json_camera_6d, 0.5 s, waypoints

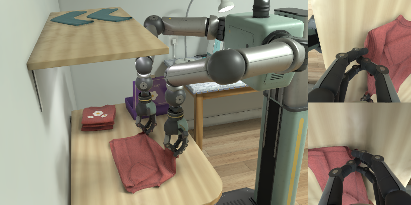R -33 126 1434, 4 91 42, 96 -15 23, 0, tips 0 -7 144, 23 -9 141, 0 9 148, -23 -5 142. L 86 190 1216, 4 91 40, -96 14 -23, 0, tips 0 1 142, 23 10 141, 0 -14 148, -23 10 141. Base. Camera 750, -5 -91 -41
{"right": {"position": [-0.033, 0.126, 1.434], "rotation": [-0.275, -0.391, 0.878, 0.960, -0.153, 0.233], "gripper": 0.000, "thumb": [0.000, -0.007, 0.144], "index": [0.023, -0.009, 0.141], "middle": [0.000, 0.009, 0.148], "ring": [-0.023, -0.005, 0.142]}, "left": {"position": [0.086, 0.190, 1.216], "rotation": [0.268, 0.379, -0.886, -0.963, 0.142, -0.230], "gripper": 0.000, "thumb": [0.000, 0.001, 0.142], "index": [0.023, 0.010, 0.141], "middle": [0.000, -0.014, 0.148], "ring": [-0.023, 0.010, 0.141]}, "base": [0.000, 0.000, 0.000]}

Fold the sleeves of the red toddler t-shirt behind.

{"right": {"position": [-0.043, 0.121, 1.429], "rotation": [-0.275, -0.392, 0.878, 0.960, -0.154, 0.232], "gripper": 0.000, "thumb": [0.000, 0.012, 0.133], "index": [0.023, -0.010, 0.141], "middle": [0.000, -0.009, 0.141], "ring": [-0.023, -0.006, 0.141]}, "left": {"position": [0.045, 0.178, 1.198], "rotation": [0.267, 0.378, -0.886, -0.964, 0.100, -0.248], "gripper": 0.000, "thumb": [0.000, -0.012, 0.133], "index": [0.023, 0.010, 0.141], "middle": [0.000, 0.004, 0.141], "ring": [-0.023, 0.011, 0.140]}, "base": [0.000, 0.000, 0.000]}
